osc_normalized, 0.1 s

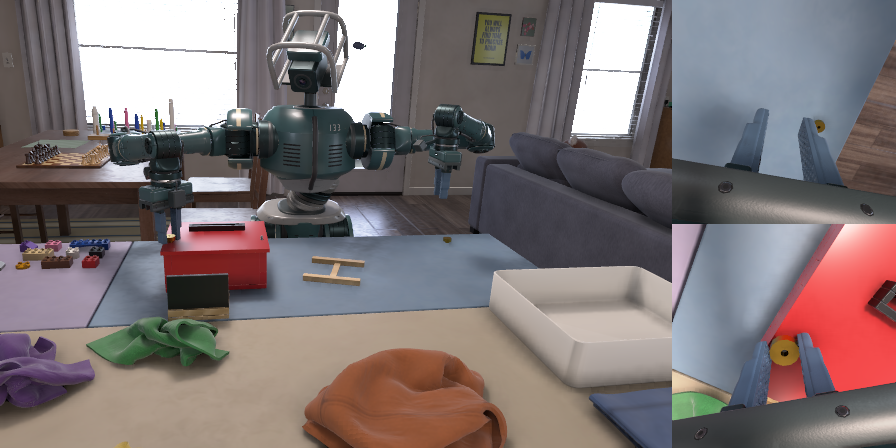R 458 -376 118, -1 0 -100, -70 71 1, 26. L 310 332 180, 1 0 -100, -100 -1 -1, 30. Base. Camera 1605 -227 507, -93 19 -30, 19 98 4

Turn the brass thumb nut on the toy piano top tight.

[0.000, 0.004, 0.000, 0.000, 0.000, 0.000, 0.39, 0.000, 0.000, 0.000, 0.000, 0.000, 0.000, 0.46, 0.000, 0.000, 0.000]
